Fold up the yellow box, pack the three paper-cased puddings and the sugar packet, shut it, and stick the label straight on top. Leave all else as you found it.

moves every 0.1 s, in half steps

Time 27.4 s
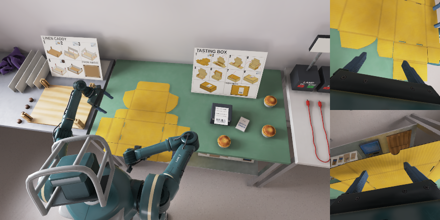C560 R438804350507591542401500517106e508748343 L384786424558580484480495402100e335761362

R491532495 L506484519461440479500
R499526504 L505484521459442478500
R500526504 L506486525459442478500
R500526504 L507490528457442478500
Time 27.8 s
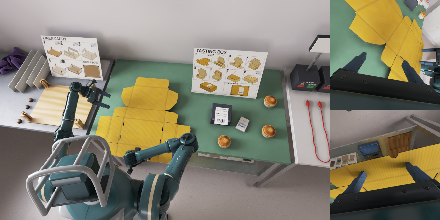C560 R437809350507591542401500517110e507751343 L385783429576565492521465409100e336763361

R501522503 L509492529456444480500
R502514501 L512496532454446479500
L515500533453448478500
L524500532453454476500
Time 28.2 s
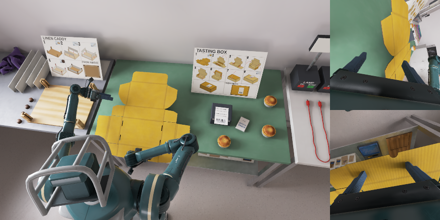C560 R437812350507591542401500517110e507752342 L388782436586551505544432441100e338767360

L539502527460462475500
L565504515479476475500
L585504506496490475500
L596502501503498474500
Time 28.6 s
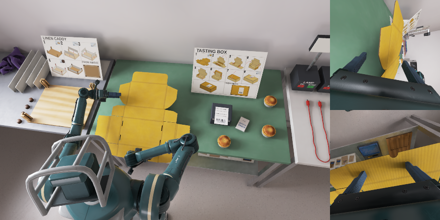C560 R437812350507591542401500517110e507752342 L404783439593535512536417458100e345772358

L590502499503498475500
L556502499501498485500
L517500500
hold
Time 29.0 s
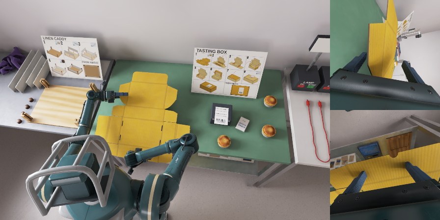C560 R437812350507591542401500517110e507752342 L414783439596526513529414457100e353775357

hold
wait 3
L497500501500500500460
R499496502 L496500500500500500460
R500462500507500498500e491478512 L495500502500500500460
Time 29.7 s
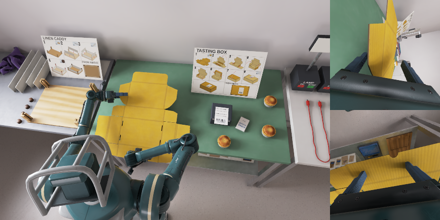C560 R437811350507591542401500517110e507752342 L413783439596526513529414457090e353775357

R500430504516500497500e484442526 L493502502500500500460
R506436541525500494500e489434524 L494500500502500501460
R514460582530500494500 L494498500502500501460
R518472601532500495500 L496500500500500500460
